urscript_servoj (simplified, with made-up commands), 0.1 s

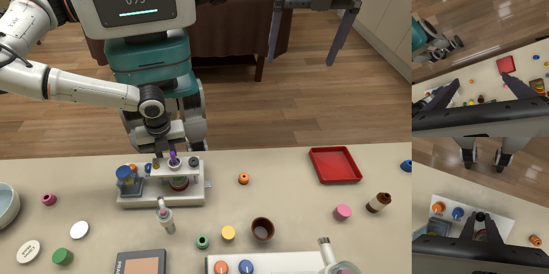R joints 92 11 -116 99 -92 65 -89, 385 -10 59, 0 0 -100, 4 100 0, 26. L joints 126 71 -100 108 109 -109 17, 379 361 362, 0 0 -100, 40 92 0, 128. Torso joints 402. Base. Camera 819 29 663, -64 13 -76, 24 97 -4
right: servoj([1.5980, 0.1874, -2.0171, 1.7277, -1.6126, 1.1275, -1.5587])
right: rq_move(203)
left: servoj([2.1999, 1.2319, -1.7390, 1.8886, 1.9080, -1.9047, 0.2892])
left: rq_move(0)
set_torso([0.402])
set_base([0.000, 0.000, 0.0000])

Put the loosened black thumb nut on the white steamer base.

right: servoj([1.5964, 0.1855, -2.0185, 1.7251, -1.6136, 1.1271, -1.5579])
right: rq_move(175)
left: servoj([2.1993, 1.2315, -1.7391, 1.8873, 1.9079, -1.9047, 0.2885])
set_base([0.000, 0.000, -0.0001])
